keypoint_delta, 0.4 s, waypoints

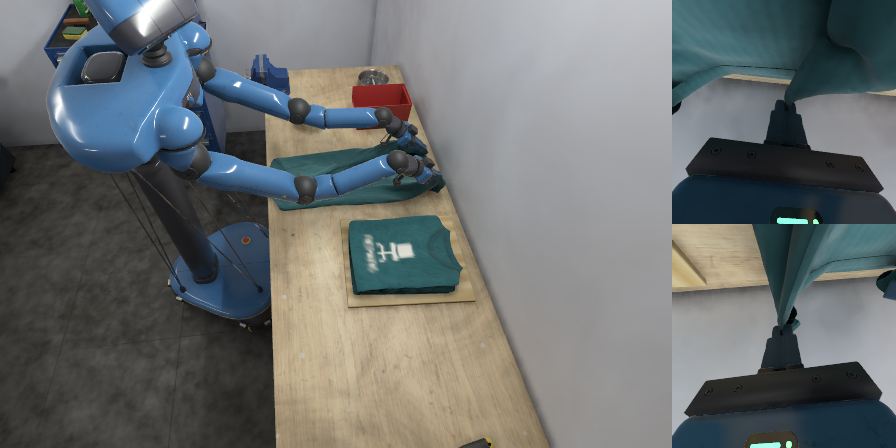R 393 994 937, 76 58 29, -35 0 94, 2. L 377 1046 1137, 79 61 -5, 7 0 100, 3. Base. Camera 1991, 2 81 58, 100 -3 0

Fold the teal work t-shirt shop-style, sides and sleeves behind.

R500500500498500504502500496 L503513490500500504499500495 B500500500
